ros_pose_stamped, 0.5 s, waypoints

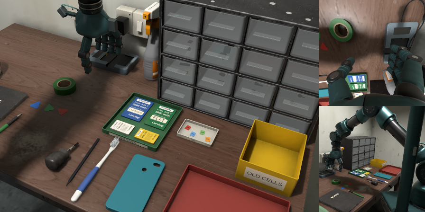R 478 490 81, 4 4 -100, 69 72 6, 88, tips 0 -55 144, 35 52 147, 12 52 147, -12 52 147, -35 52 147. Camera 355 -341 598, 27 72 -65, 94 -33 2
pose: {position: {x: 0.4776, y: 0.4900, z: 0.0807}, orientation: {x: 0.372, y: 0.928, z: 0.027, w: 0.009}}
gripper: {position: 0.0884}
thumb: {thumb_x: 0.0000, thumb_y: -0.0548, thumb_z: 0.1444}
index: {index_x: 0.0345, index_y: 0.0518, index_z: 0.1467}
middle: {middle_x: 0.0115, middle_y: 0.0518, middle_z: 0.1467}
ring: {ring_x: -0.0115, ring_y: 0.0518, ring_z: 0.1467}
little: {little_x: -0.0345, little_y: 0.0518, little_z: 0.1467}

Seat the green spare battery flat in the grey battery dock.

pose: {position: {x: 0.4872, y: 0.5003, z: 0.0671}, orientation: {x: 0.366, y: 0.930, z: -0.024, w: -0.009}}
gripper: {position: 0.0886}
thumb: {thumb_x: 0.0000, thumb_y: -0.0549, thumb_z: 0.1443}
index: {index_x: 0.0345, index_y: 0.0519, index_z: 0.1468}
middle: {middle_x: 0.0115, middle_y: 0.0519, middle_z: 0.1468}
ring: {ring_x: -0.0115, ring_y: 0.0519, ring_z: 0.1468}
little: {little_x: -0.0345, little_y: 0.0519, little_z: 0.1468}
